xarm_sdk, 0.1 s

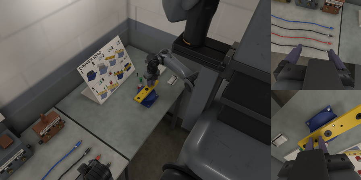R 509 -468 106, 0 0 -100, 39 92 0, 20. L 399 237 255, 57 0 -82, 0 -100 0, 94. Base. Camera 57 343 1116, 38 -53 -76, -81 -58 0
right.set_servo_cartesian([508.7, -467.5, 106.5, 179.9, -0.2, 156.8])
right.set_gripper_position(185)
left.set_servo_cartesian([399.2, 237.1, 255.1, -179.8, -34.5, -0.1])
left.set_gripper_position(850)
base.move(0.0, 0.0, 0.0)

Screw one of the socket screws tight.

right.set_servo_cartesian([509.3, -466.7, 107.3, 180.0, -0.2, 158.9])
left.set_servo_cartesian([399.3, 237.2, 255.0, -179.8, -34.5, -0.1])
